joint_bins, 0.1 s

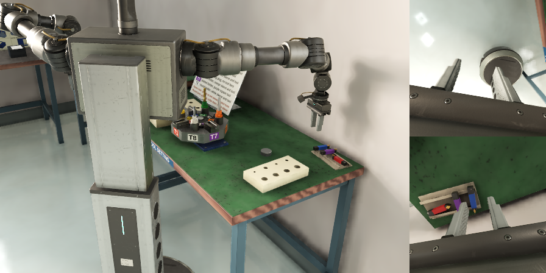R joints 95 71 -123 66 -65 13 -32, 424 -687 120, -1 1 -100, 87 49 0, 35. L joints 114 58 -121 118 -74 6 -33, 440 399 232, 0 0 -100, -3 -100 0, 58. Torso joints 814. Base. Camera -1268 -469 889, 88 14 -45, 16 -99 0

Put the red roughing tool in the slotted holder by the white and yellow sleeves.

126 133 131 131 128 124 142 81 128 128 128 128 128 128 128 135 128 128 128 128
